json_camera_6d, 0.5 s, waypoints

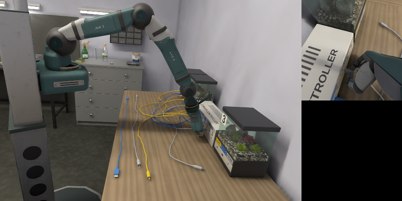R 251 146 973, 40 47 78, -10 87 -48, 0, tips 18 36 106, 18 56 109, 7 45 62. Base. Camera 491, 8 -93 -35
{"arm": {"position": [0.251, 0.146, 0.973], "rotation": [0.911, -0.115, -0.397, -0.098, 0.873, -0.477], "gripper": 0.000, "thumb": [0.018, 0.036, 0.106], "index": [0.018, 0.056, 0.109], "middle": [0.007, 0.045, 0.062]}, "base": [0.000, 0.000, 0.000]}

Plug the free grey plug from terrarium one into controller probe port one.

{"arm": {"position": [0.251, 0.144, 0.972], "rotation": [0.909, -0.119, -0.399, -0.095, 0.874, -0.477], "gripper": 0.000, "thumb": [0.023, 0.058, 0.090], "index": [0.024, 0.034, 0.091], "middle": [0.007, 0.045, 0.062]}, "base": [0.000, 0.000, 0.000]}
